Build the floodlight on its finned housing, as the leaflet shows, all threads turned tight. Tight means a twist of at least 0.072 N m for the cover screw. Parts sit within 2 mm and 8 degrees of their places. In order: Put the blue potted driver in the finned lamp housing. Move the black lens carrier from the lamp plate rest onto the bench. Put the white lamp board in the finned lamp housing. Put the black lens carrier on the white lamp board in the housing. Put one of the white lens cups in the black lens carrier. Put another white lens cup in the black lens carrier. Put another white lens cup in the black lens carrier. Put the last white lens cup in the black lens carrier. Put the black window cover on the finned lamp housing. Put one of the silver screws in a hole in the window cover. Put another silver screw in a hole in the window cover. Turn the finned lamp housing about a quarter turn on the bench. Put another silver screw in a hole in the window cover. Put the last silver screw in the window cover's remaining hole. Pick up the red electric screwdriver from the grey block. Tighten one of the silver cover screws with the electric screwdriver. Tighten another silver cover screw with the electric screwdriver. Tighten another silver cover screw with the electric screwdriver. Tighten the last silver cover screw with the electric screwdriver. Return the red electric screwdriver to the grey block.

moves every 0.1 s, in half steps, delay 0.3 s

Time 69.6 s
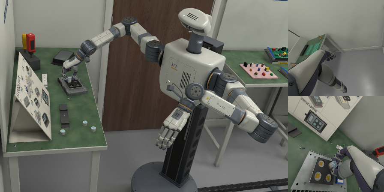C532 R427770698500600500403500475017t515530624i524564625m507561625r490542557l478541552e508699760 L556724525500600500564500577096t515512623i521394624m504394625r487393622l472396602e650701528

hold
hold
hold
R501502498
R501506498t501505499i499497499m500498499
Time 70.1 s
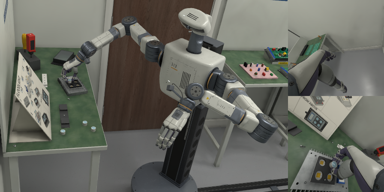C532 R427772699500600500403500475017t515531624i524564625m507561625r490542557l478541552e508700760 L556724525500600500564500577096t515512623i521394624m504394625r487393622l472396602e650701528

Rt500502500i500499500m500499500
Rt500499500i500501500m500501500
Rt500497500i500503500m500503500
Rt500495500i500505500m500505500
Rt500493500i500507500m500509500r500499502l500500502
Rt500492500i500503500m500509500r500498506l500499503
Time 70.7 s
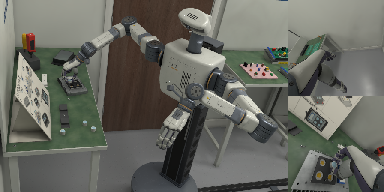C532 R427773698500600500403500475018t515530624i524564625m507562625r490542557l478541552e508700760 L556724525500600500564500577096t515512623i521394624m504394625r487393622l472396602e650701528

Rt500493500m500508500r500500505
Rr500500503l501497504
Rt500500501r500500502l501498503
Rt500503501r500500502l501499503
Rm499501501r500500502
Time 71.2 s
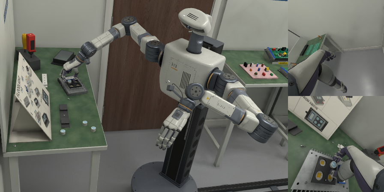C532 R428773698500600500403500475034t515522624i524570625m507571625r490541561l478541554e508700760 L556724525500600500564500577096t515512623i521394624m504394625r487393622l472396602e650701528

Rt500502500m499500501r500500502l500500502
Rt500504499i500498500r500499502
Rt500501499i499500500m500497500
R498496499m501497500
R500486500i500501500m501496500
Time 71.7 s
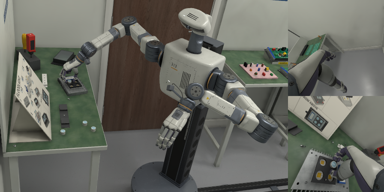C532 R428773698500600500403500475033t515523625i524570625m506573625r490541565l479539559e508700760 L556724525500600500564500577096t515512623i521394624m504394625r487393622l472396602e650701528

R500474500e509506504
R500466500e509504504
R504460486t500496500i500504500m500504499
R514460465
R525466437m500504500
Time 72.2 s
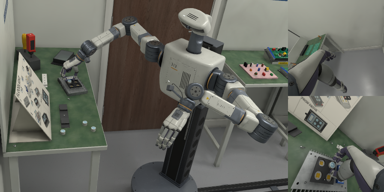C532 R427770698500600500403500475030t515524624i524570625m507569626r490540566l479539559e508700761 L556724525500600500564500577096t515512623i521394624m504394625r487393622l472396602e650701528

R535474410
R541486396
R545492388e436512466
R544498390
R545500388
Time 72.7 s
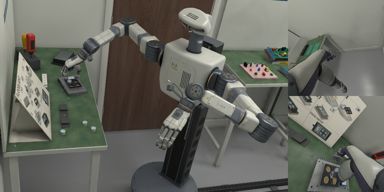C532 R433761684500600500403500475038t515520624i524574625m507574625r490540566l479539559e505700759 L556724525500600500564500577096t515512623i521394624m504394625r487393622l472396602e650700528

R544504390
R545508388
R545510388
R545512388
R544514390498498499500
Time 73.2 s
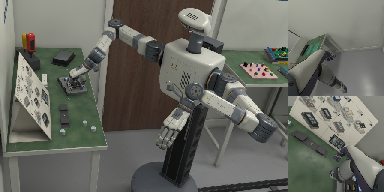C532 R444761657500600500403500475039t515520624i524574625m507574625r490540566l479539559e487702746 L556724525500600500564500577096t515512623i521394624m504394625r487393622l472396602e650701528

R543518392
R542522394e444512378
R545528393e452510370
R537534409e467512384
R528540434
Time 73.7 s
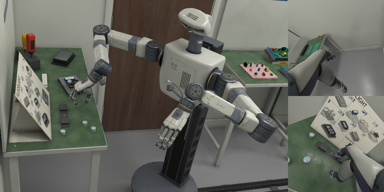C532 R455765629500600500403500474039t515520624i524574625m507574625r490540566l479539559e468704721 L556724525500600500564500577096t515512623i521394624m504394625r487393622l472396602e650701528

R514530465
R506516487
R501504498
hold
hold
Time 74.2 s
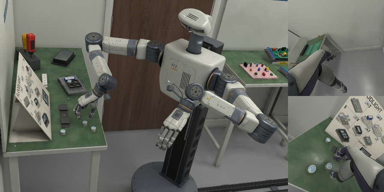C532 R462773612500600500403500474039t515520624i524574625m507574625r490540566l479539559e460708697 L556724525500600500564500577096t515512623i521394624m504394625r487393622l472396602e650701528

R499510497
R500520496
R500530496
R501530498
R500526500
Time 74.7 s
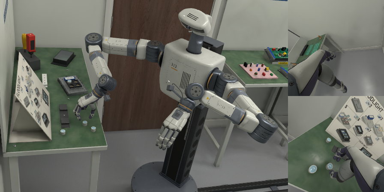C532 R462774611500600500403500474039t515520624i524574625m507574625r490540566l479539559e460708696 L556724525500600500564500577096t515512623i521394624m504394625r487393622l472396602e650701528

R500520500
R500510500
R500504500
hold
Rt500505500i500495500m500494500
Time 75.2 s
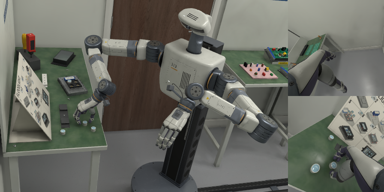C532 R462780611501600500403500474039t515520624i524574625m507574625r490540566l479539559e460711695 L556724525500600500564500577096t515512623i521394624m504394625r487393622l472396602e650701528

Rt500511500i500489500m500488500
Ri500488500m500488500
Rt500501500i500499500m500499499
Rt501504499i500498499m500498499r500500499l500501499
Rt501509498i499496499m499497499r500500497l501500497
Rt501511498i499494499m499494499l501501497
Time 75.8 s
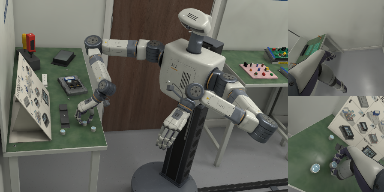C532 R462780611500600500403500474019t515529624i524564626m507563625r490540566l479539559e460711695 L556724525500600500564500577096t515512623i521394624m504394625r487393622l472396602e650701528

Rr500500497
Ri499493498m500496498r500500497l501501498
Rt500509497m500495498l500500498
Rr500500497l500500498
Rt501510497m500496499l500500498
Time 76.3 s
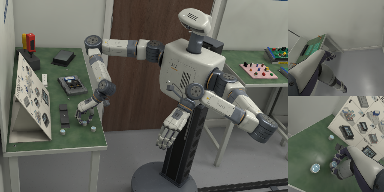C532 R462780611500600500403500474016t515531624i524564625m506562625r490540562l479540556e460711695 L556724525500600500564500577096t515512623i521394624m504394625r487393622l472396602e650701528

R500496500r500501497l500501498
R500488500
R500478500
R500470500t501510498r500501499l500501499
R498464510500496500500
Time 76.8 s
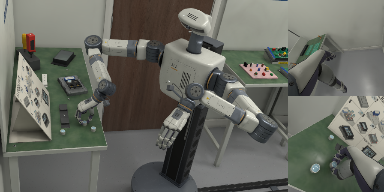C532 R462780611501600500403500474016t515531624i524563625m506561625r490541558l479541552e460711695 L556724525500600500564500577096t515512623i521394624m504394625r487393622l472396602e650701528

R493460530500486500500
R482460558500474500500r499501499
R475462583500466500500
R473470598500464500500
R473478602500462500500
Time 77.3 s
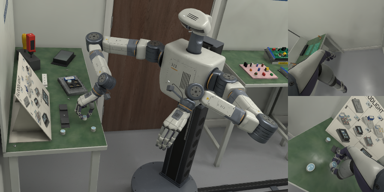C532 R461772615500600500405500468016t515531624i524563625m506561625r490542557l478541552e460708699 L556724525500600500564500577096t515512623i521394624m504394625r487393622l472396602e650701528

R471482601500462500500
R469484602500462500500
R470488603500462500500
R470490603500462500500e593492591
R470494605500462500500
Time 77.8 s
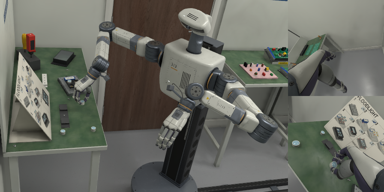C532 R454765639500600500420500440016t515531624i524563625m506561625r490542556l478542551e475703734 L556724525500600500564500577096t515512623i521394624m504394625r487393622l472396602e650701528

R469494600500462500500
R468498604500460500500
R469498602500460500500e558502536
R470502603500460500500e546518523
R471504601500460500500e534522518
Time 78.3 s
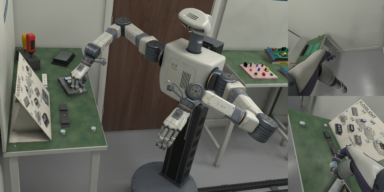C532 R446763668500600500447500415016t515531624i524563625m506561625r490542556l478542551e501699757 L556724525500600500564500577096t515512623i521394624m504394625r487393622l472396602e650701528

R470510603500460500500e520524509
R471514601502460501500
R475522588502464501500
R482528562500472500500
R490526535500482500500
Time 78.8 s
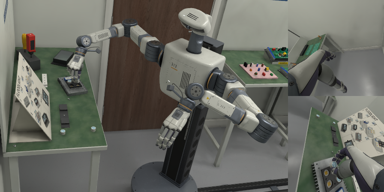C532 R439764691500600499474500403016t515531624i524563625m506561625r490542556l478542551e508703760 L556724525500600500564500577096t515512623i521394624m504394625r487393622l472396602e650701528

R496514514
hold
hold
hold
R498506499
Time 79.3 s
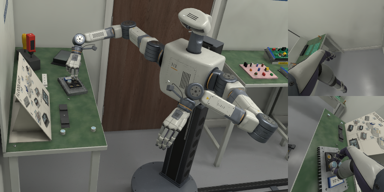C532 R435769703500600500491500400016t515531624i524563625m506561625r490542556l478542551e507706760 L556724525500600500564500577096t515512623i521394624m504394625r487393622l472396602e650701528

R498510499502500501500
R498512499
R501510498
R500508500
R500506500
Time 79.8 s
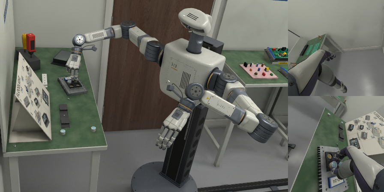C532 R435770703500600500491500400016t515531624i524563625m506561625r490542556l478542551e507706760 L556724525500600500564500577096t515512623i521394624m504394625r487393622l472396602e650701528

R500504500
hold
hold
hold
R500504500
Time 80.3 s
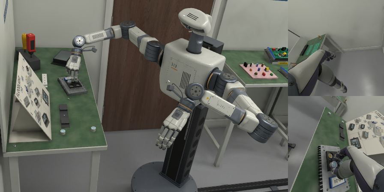C532 R435772703500600501491501400016t515531624i524563625m506561625r490542556l478542551e506706759 L556724525500600500564500577096t515512623i521394624m504394625r487393622l472396602e650701528

R500506500t500508498i499495499m500497499
Rt500503500i500498500m500499500
R500502500t500499500i500501500m500501500
Rt500497500i500504500m500503500
Rt500495500i500506500m500505500
Rt501494500i500507500m500508500r500499502l500499502
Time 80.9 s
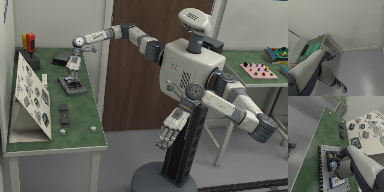C532 R435773702500600500491500400018t514530625i524564626m506562625r490542556l478542551e506706759 L556724525500600500564500577096t515512623i521394624m504394625r487393622l472396602e650701528

Rt501493500i500507500m500506500r500498506l501498505
Rt500497500r500500505l500499504
Ri500505500r500500503
Rt500501500r500500502l500500502
Rr500500502
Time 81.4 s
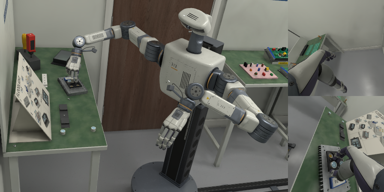C532 R435773703500600500491500400032t515523624i523570625m506570625r490541560l478540555e506706759 L556724525500600500564500577096t515512623i521394624m504394625r487393622l472396602e650701528

Ri500501501r500500502
Ri500500501r500500502l501500502
Ri500499501
Rr500500502
Ri501499500r500499501l500499501
hold
Ri501499500
Ri500499500
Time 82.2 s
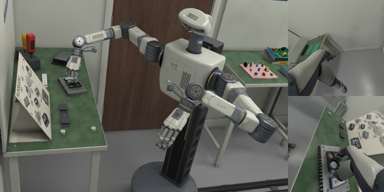C532 R435773702500600500491500400032t515524624i524572626m506570625r490540566l478539559e506706759 L556724525500600500564500577096t515512623i521394624m504394625r487393622l472396602e650701528

Ri500499500
hold
Ri500498500
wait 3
Ri499499499
hold
R499498502
R499490502
R500478500
R501468498
R504460491t500496500i500504500m500504500
R511460472500504500500
R520464447500508500500
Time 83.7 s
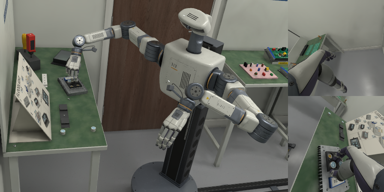C532 R435771703500600500491500400031t515524624i523570625m506570625r490540566l478539560e506706759 L556724525500600500564500577096t515512623i521394624m504394625r487393622l472396602e650701528

R530472421500510500500
R536480407500512500500e493492497
R540488397498512499500e484492493
R539492397498512499500e475492487
R539496397498512499500e464490482
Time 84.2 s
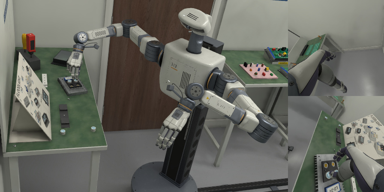C532 R439762693500600501487501401039t515520624i523574625m506574625r490540566l478539560e507704760 L556724525500600500564500577096t515512623i521394624m504394625r487393622l472396602e650701528

R539500397500512500500e458490476
R540502397500512500500e452492471
R540504397500512500500e444496463
R540504399498514499500e440500457
R539508397498514499500e431504444
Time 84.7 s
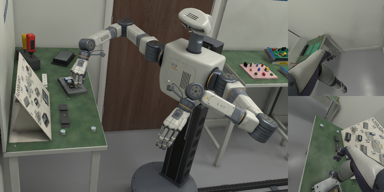C532 R449760667500600501476500403039t515520624i523574625m506574625r490540566l478539560e500701756 L556724525500600500564500577096t515512623i521394624m504394625r487393622l472396602e650701528

R538508398500512500500
R540510397500512500500
R540514399500514500500
R540516399498514499500
R538518398498512499500
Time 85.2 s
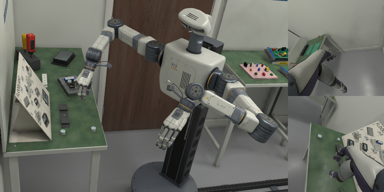C532 R459761641500600501466501406039t515520624i523574625m506574625r490540566l478539560e484701744 L556724525500600500564500577096t515512623i521394624m504394625r487393622l472396602e650701528

R537522400500512500500
R536528402499512502500e448514384
R535532410499512502500e459516387
R526534435500510500500
R517532462500508500500
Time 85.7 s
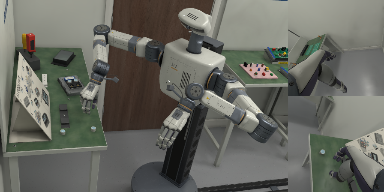C532 R470766614500600501455501411039t515520624i523574625m506574625r490540566l478539560e464706713 L556724525500600500564500577096t515512623i521394624m504394625r487393622l472396602e650701528

R507520485
hold
hold
hold
R500508496
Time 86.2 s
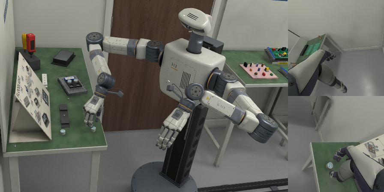C532 R474773601500600501450501414039t515520624i523574625m506574625r490540566l478539560e461709701 L556724525500600500564500577096t515512623i521394624m504394625r487393622l472396602e650701528

R499518493
R500528496
R501530498
R500526500
R500520500498500499500
